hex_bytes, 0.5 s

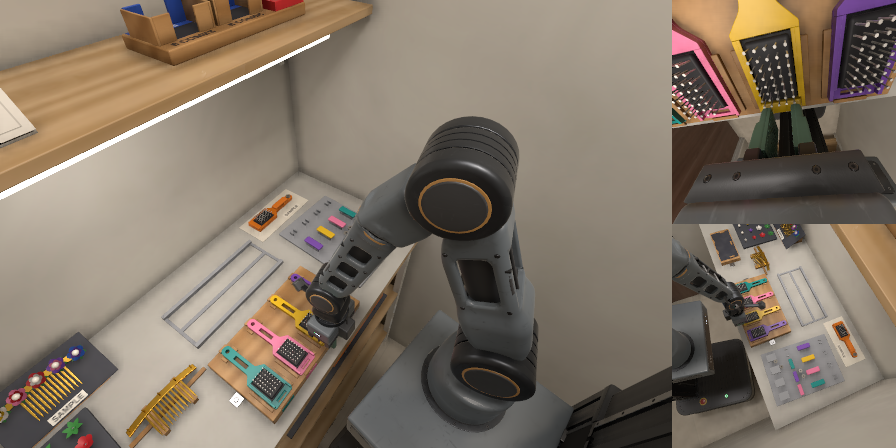R -4 706 323, 1 100 -1, 57 0 82, 20. Base. Camera 759, 0 73 68, 100 -1 0

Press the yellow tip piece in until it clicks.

8038018A1801812802C9F800800800
